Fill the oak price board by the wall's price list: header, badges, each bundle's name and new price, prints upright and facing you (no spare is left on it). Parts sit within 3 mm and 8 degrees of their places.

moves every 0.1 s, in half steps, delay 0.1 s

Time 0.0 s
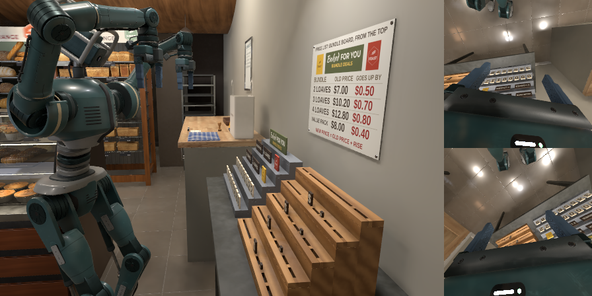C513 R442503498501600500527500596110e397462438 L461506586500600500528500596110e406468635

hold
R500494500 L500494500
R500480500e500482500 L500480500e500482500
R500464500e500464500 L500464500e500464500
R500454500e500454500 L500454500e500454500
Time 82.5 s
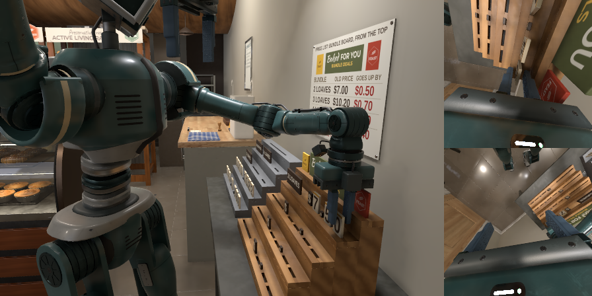C513 R489490381501600500541500591110e440449325 L566575393500600499600500509021e538527462

L495462552
L492470578e511492579
L490480599
L489486607
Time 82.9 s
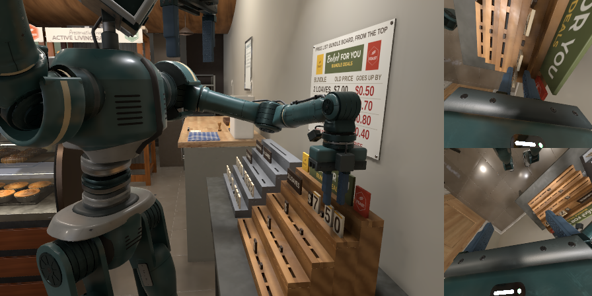C513 R489490381501600500541500591110e440449325 L565567403501600499600499509021e540526473

L487488608
L487488608
L487490608
L488492609
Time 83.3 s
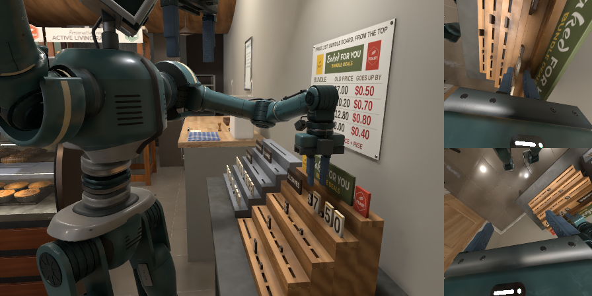C513 R489490381501600500541500591110e440450325 L563564426501600499600499509021e537526496

L486494610
L486494610
L487494608
L485496608
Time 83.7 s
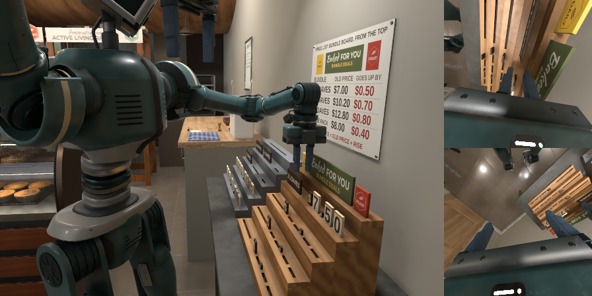C513 R489490381501600500541500591110e440450325 L560563450501600499600499509021e529523517

L485498608
L485500608
L484500609
L484500609
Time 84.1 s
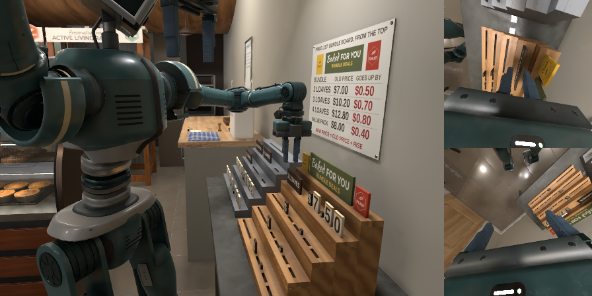C513 R489490381501600500541500591110e440450325 L556562473500600499600500509021e515515536

L485502608
L483504607
L483506607e420450536
L483506607e424454527
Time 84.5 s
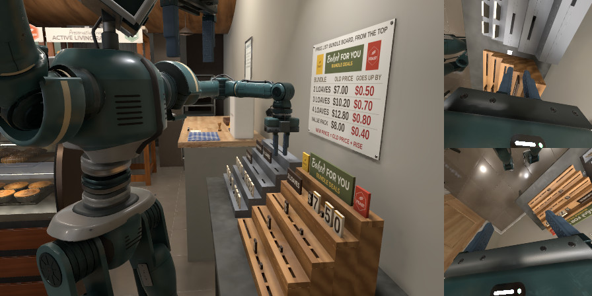C513 R489490381501600500541500591110e440450325 L553562497500600499600500509021e497503547

L483508607
L480510608502502501500
L483510607
L483510607
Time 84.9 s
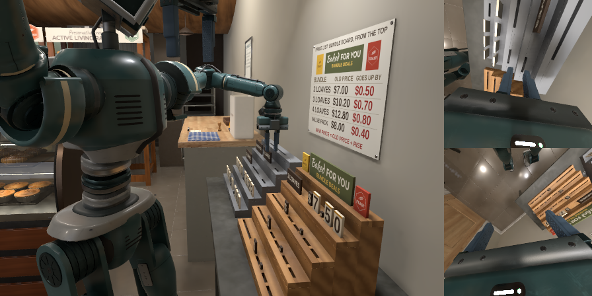C513 R489490381501600500541500591110e440450325 L549564520500600500600500509021e482493552

L481512606
L481514606
L481516606
L479516605
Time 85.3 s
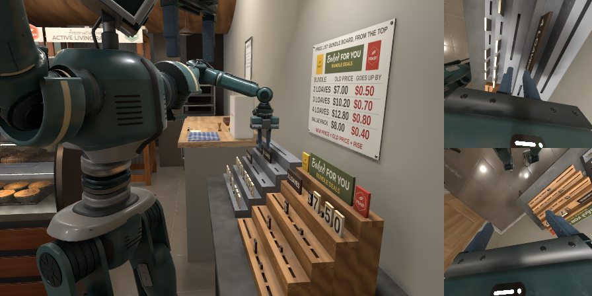C513 R489490381501600500541500591110e440450325 L545567543500600500600500508021e474488552

L479518605e484506502
L479518605501500498500e494514504
L482520604e499518504
L481522600500500500500e509520504
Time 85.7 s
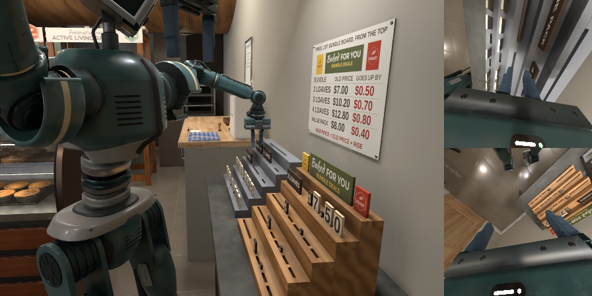C513 R489490381501600500541500591110e440450325 L540571566500600500600500508021e471489553

L482522592
L483522577
L489522558
L493516536
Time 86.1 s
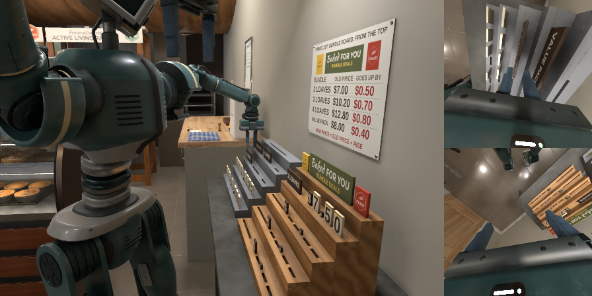C513 R489490381501600500541500591110e440450325 L536575586500600499600500508021e474494553

L497510520
L497506507
hold
hold
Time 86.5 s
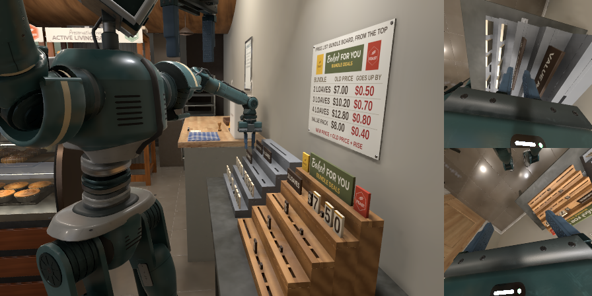C513 R489490381501600500541500591110e440450325 L535578591500600500600500508021e476496553

hold
hold
L500510500
L500524500500498500500
L502534501
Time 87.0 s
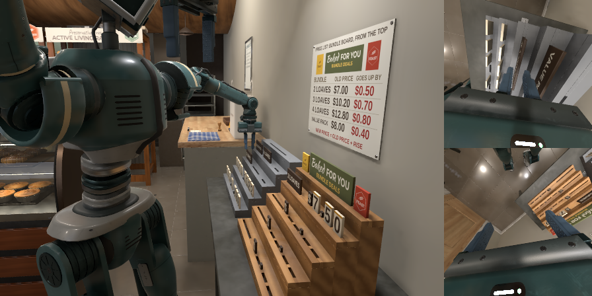C513 R489490381501600500541500591110e440450325 L535579591500600500600500508021e476496553

L502534501
L500526500
L500516500502500501478
L500510500
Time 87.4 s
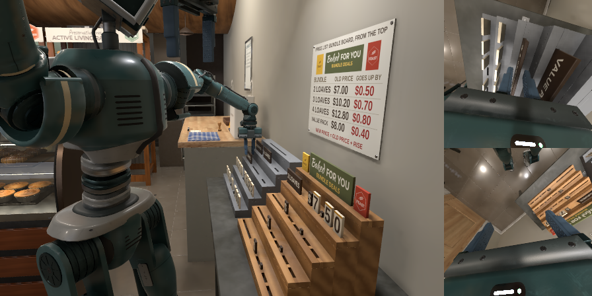C513 R489490381501600500541500591110e440450325 L535585591500600500600500509021e479498553

hold
L500502500
hold
hold
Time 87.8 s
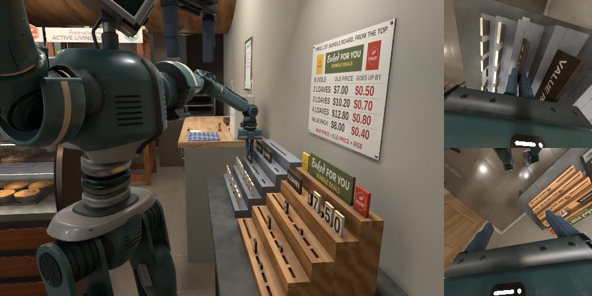C513 R489490381501600500541500591110e440450325 L535587591500600501600500509005e479499553

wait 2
L500490500
L501476498
L501456492
L501444481
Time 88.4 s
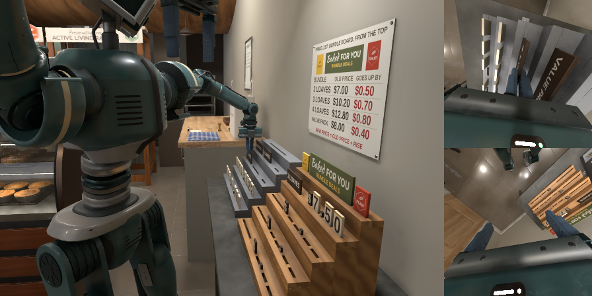C513 R489490381501600500541500591110e440450325 L535583591500600501600500509004e478498553

L501454458
L504472433
L506488410
L508496396
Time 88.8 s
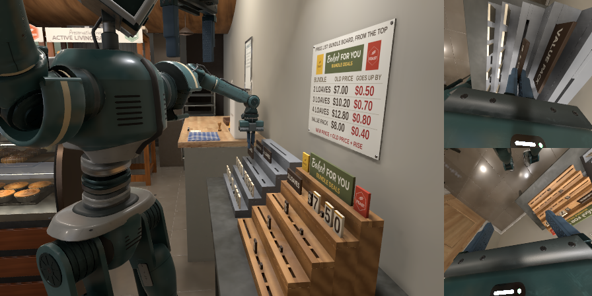C513 R489490381501600500541500591110e440450325 L536575580500600501600500509004e472492553

L508500390
L509500388
L509500388498500499500
L510500388497500497500
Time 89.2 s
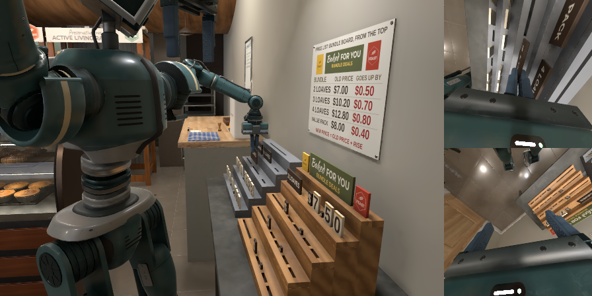C513 R489490381501600500541500591110e440450325 L538575556500600501600500509004e470488552

L510500388498500495500
L510500388498500493500
L510500388497500492500
L511500387497500492500
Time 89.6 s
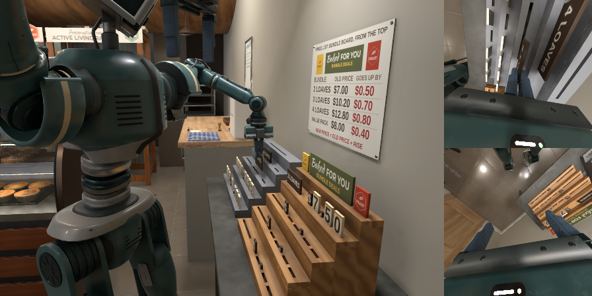C513 R489490381501600500541500591110e440450325 L540575532505600500599495509004e472487552

L511498387497500492500e533526502
L510500388497500490500
L510500388497500492500
L510500388497500492500
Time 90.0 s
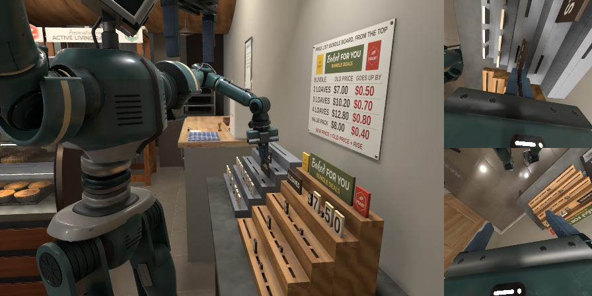C513 R489490381501600500541500591110e440449325 L542575507511599498599489509004e480492552

L510500388498500495500
L510500390497500497500
L509500392
L509500398
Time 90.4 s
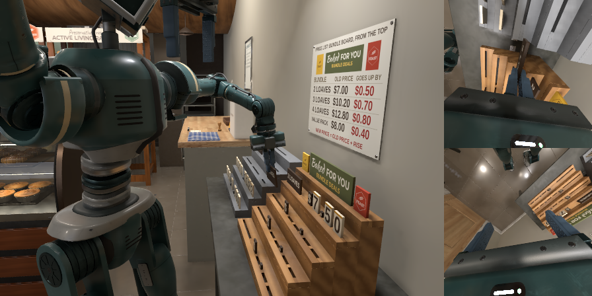C513 R489490381501600500541500591110e440449325 L545575483515599496599486510004e495502548

L507506415
L507514432
L504516456
L500514477
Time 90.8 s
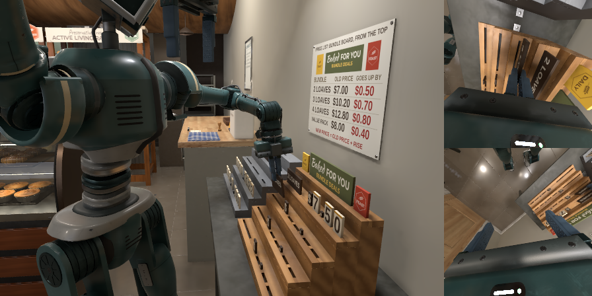C513 R489490381501600500541500591110e440449325 L546577466514599496599486509004e510514539

L499508491
hold
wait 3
L500502500
L500508500
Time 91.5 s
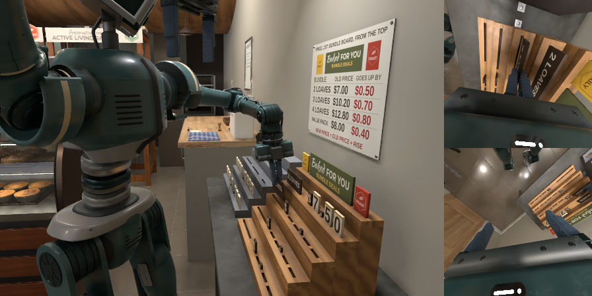C513 R489490381501600500541500591110e440449325 L546578464515599495599486509004e513517537

L500512500
L500512500503500499500
L501510498
L501510498
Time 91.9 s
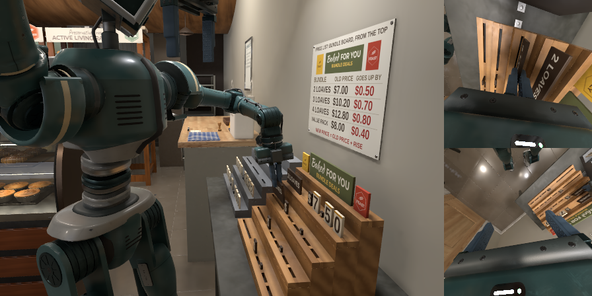C513 R489490381501600500541500591110e440449325 L546581464515599496599485509004e513517537

L500510500
L500510500
L497508501
L493504502
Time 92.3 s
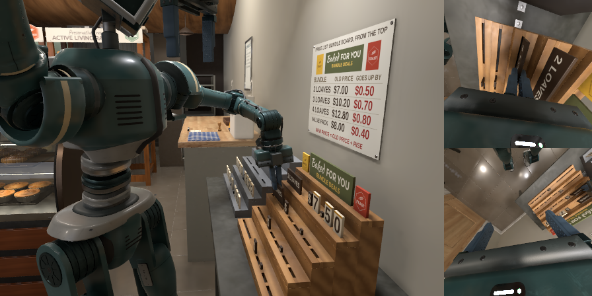C513 R489490381501600500541500591110e440449325 L546583464515599497598485509004e514518536

L490504503499502502500
L496504505500502506500
L500506506500500511500
L501508503501498513500
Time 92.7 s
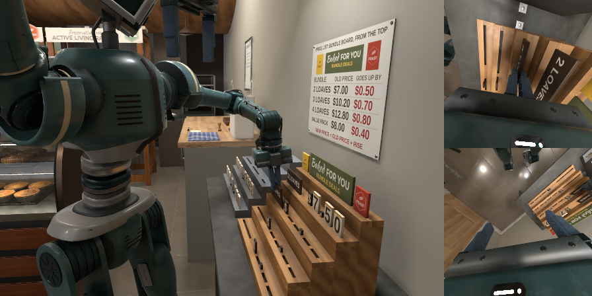C513 R489490381501600500541500591110e440449325 L545583465513599496599488508004e513518537

L502510501504498512500
L502512501504500512500
L503512499504500512500
L503510499503500510500
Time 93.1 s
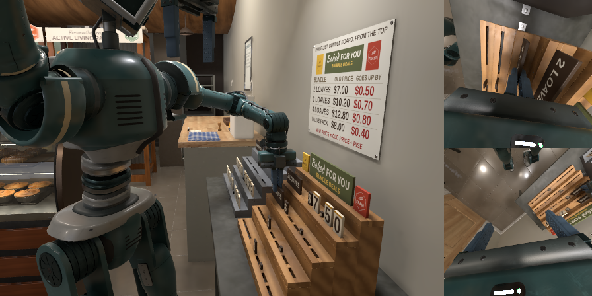C513 R490490381501600500541500591110e440449325 L546585464505600498600495509004e515520535

L503510499504500506500
L503510499503500503500
hold
hold
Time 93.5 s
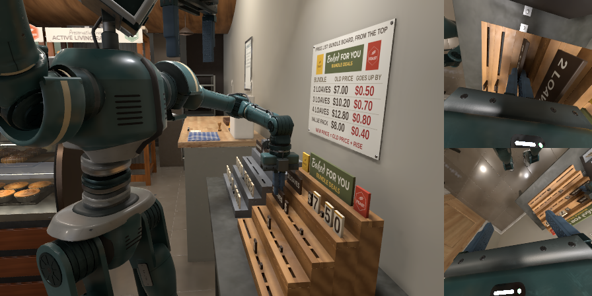C513 R489490381501600500541500591110e440449325 L547587464501600500600499509004e517522532

hold
L500502500500500500517
hold
hold
hold
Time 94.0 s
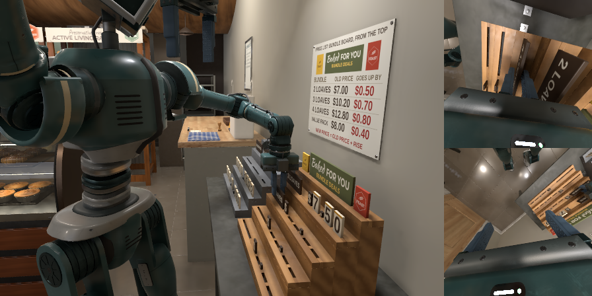C513 R489490381501600500541500591110e440449325 L547587464501600500600499509020e517522532

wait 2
L502494501
L501484503
L497470514
L491458529
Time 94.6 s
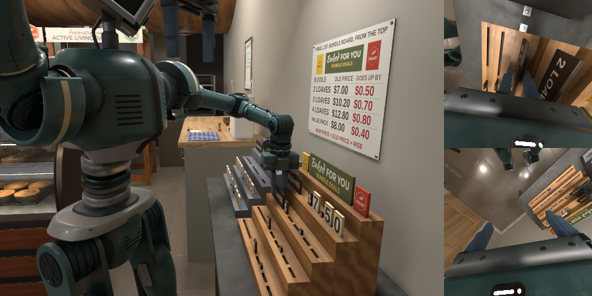C513 R489490381501600500541500591110e440449325 L547586464501600500600499509021e517521533

L485456552
L477466577
L472480596
L471490604
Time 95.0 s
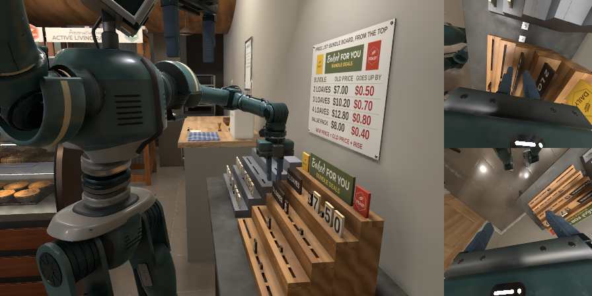C513 R489490381501600500541500591110e440449325 L544577475501600500600499509021e508513541

L471498604e408434544
L469506604
L470514602
L470522602
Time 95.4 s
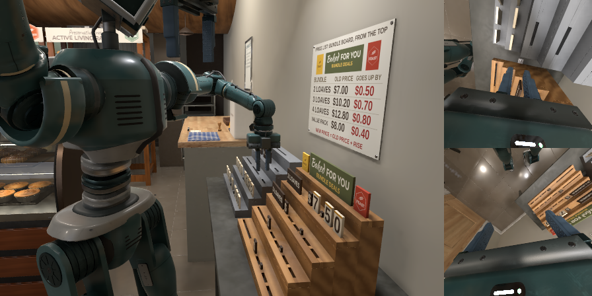C513 R489490381501600500541500591110e440450325 L538577498501600500600499509021e489498550

L472530601
L475534593499500502500
L478536581
L482536564
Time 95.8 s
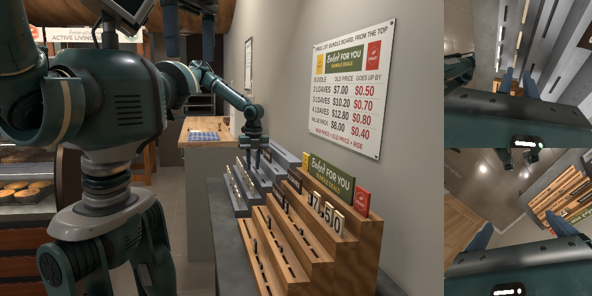C513 R489490381501600500541500591110e440450325 L531583519500600500600500509021e476488552

L487530544
L494522528
L497512514
hold
